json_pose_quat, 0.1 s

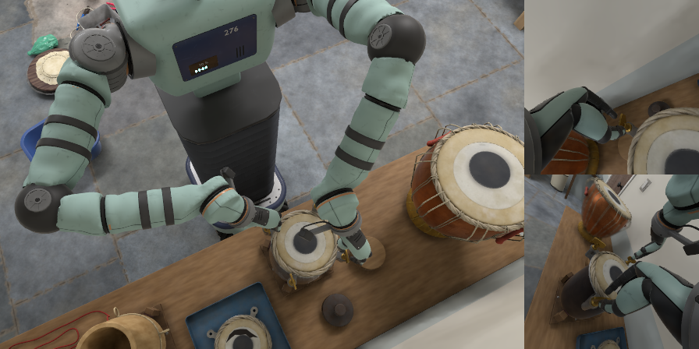R 441 -55 1022, 0 0 -100, 60 80 0, 5, tips 13 27 105, 13 51 106, 5 37 62. L 583 80 1023, 0 -5 -100, -92 -40 2, 8, tips 13 -25 105, 13 -54 105, 5 -36 62. Base. Camera 613 -148 1851, -33 15 -93, 44 90 0
{"right": {"position": [0.441, -0.055, 1.022], "rotation": [0.001, 0.314, 0.949, 0.001], "gripper": 0.005, "thumb": [0.013, 0.027, 0.105], "index": [0.013, 0.051, 0.106], "middle": [0.005, 0.037, 0.062]}, "left": {"position": [0.583, 0.080, 1.023], "rotation": [0.020, 0.837, -0.547, 0.015], "gripper": 0.008, "thumb": [0.013, -0.025, 0.105], "index": [0.013, -0.054, 0.105], "middle": [0.005, -0.036, 0.062]}, "base": [0.000, 0.000, 0.000]}

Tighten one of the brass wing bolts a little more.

{"right": {"position": [0.441, -0.055, 1.013], "rotation": [0.001, 0.307, 0.952, 0.001], "gripper": 0.004}, "left": {"position": [0.582, 0.081, 1.013], "rotation": [0.024, 0.839, -0.544, 0.014], "gripper": 0.009, "thumb": [0.013, -0.024, 0.105], "index": [0.013, -0.055, 0.105], "middle": [0.006, -0.037, 0.062]}}
